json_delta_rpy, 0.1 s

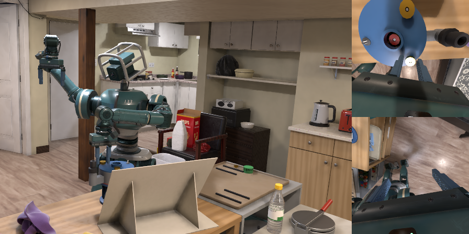R 297 -292 467, 0 0 -100, 0 -100 0, 110. L 568 106 176, 1 -1 -100, 66 -75 1, 35. Base. Camera 1947 684 652, -97 -19 -18, -20 98 5

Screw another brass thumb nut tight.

{"left": {"grip": 0.11}}
